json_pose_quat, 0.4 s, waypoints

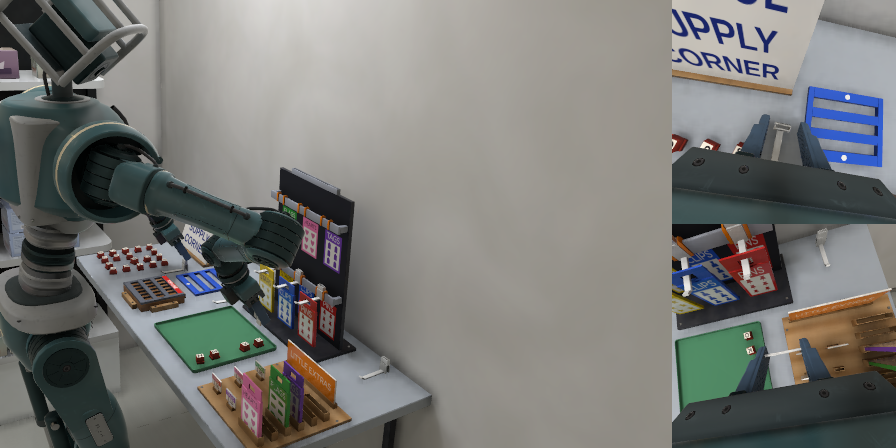R 388 -173 150, 49 0 -87, 0 -100 0, 43. L 470 459 49, 50 -3 -87, -7 -100 0, 40. Base. Camera -289 -1354 866, 56 76 -34, 82 -57 7
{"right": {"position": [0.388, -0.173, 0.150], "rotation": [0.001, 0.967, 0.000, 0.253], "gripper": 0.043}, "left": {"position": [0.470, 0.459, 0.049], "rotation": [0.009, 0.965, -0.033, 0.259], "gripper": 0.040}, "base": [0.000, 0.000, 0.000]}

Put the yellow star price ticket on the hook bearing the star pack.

{"right": {"position": [0.461, -0.061, 0.208], "rotation": [-0.001, 0.969, -0.001, 0.247], "gripper": 0.038}}
